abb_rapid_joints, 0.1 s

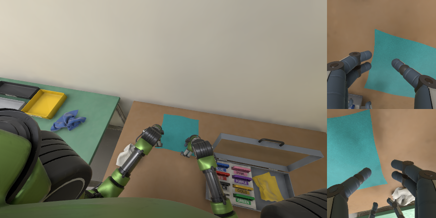R joints -24 -23 120 -7 -60 -141, 347 -74 947, -6 28 -96, -99 12 10, 35, tips 0 -27 145, 12 25 147, -12 26 147. L joints -25 -20 117 -16 -61 -141, 376 91 940, -2 -15 -99, 99 13 -4, 36, tips 0 27 146, 12 -25 147, -12 -26 147. Torso joints 784. Base. Camera 99 13 1775, 52 10 -85, 19 -98 0
T_ROB_R: MoveAbsJ [-23.8,-23.4,120.0,-7.4,-60.2,-141.4], vmax, fine, tool0;
T_ROB_R: g_MoveTo 35.5;
T_ROB_R: Set_thumb [0.0,-27.1,145.3];
T_ROB_R: Set_index [11.5,25.4,146.8];
T_ROB_R: Set_middle [-11.5,25.6,146.7];
T_ROB_L: MoveAbsJ [-24.7,-19.9,116.7,-15.5,-61.2,-141.2], vmax, fine, tool0;
T_ROB_L: g_MoveTo 35.5;
T_ROB_L: Set_thumb [0.0,27.1,145.7];
T_ROB_L: Set_index [11.5,-25.4,146.6];
T_ROB_L: Set_middle [-11.5,-25.6,146.6];
Set_torso [783.7];
Set_base [0.0,0.0,0.0];

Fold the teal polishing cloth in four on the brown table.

T_ROB_R: MoveAbsJ [-23.6,-23.4,119.6,-8.2,-62.0,-131.6], vmax, fine, tool0;
T_ROB_R: g_MoveTo 35.9;
T_ROB_R: Set_thumb [0.0,-27.3,145.3];
T_ROB_R: Set_index [11.5,25.7,146.7];
T_ROB_R: Set_middle [-11.5,25.8,146.6];
T_ROB_L: MoveAbsJ [-23.7,-18.2,115.3,-16.4,-64.0,-132.9], vmax, fine, tool0;
T_ROB_L: g_MoveTo 35.4;
T_ROB_L: Set_thumb [0.0,27.2,145.6];
T_ROB_L: Set_index [11.5,-26.0,146.5];
T_ROB_L: Set_middle [-11.5,-25.1,146.5];
Set_base [-0.1,0.0,0.0];
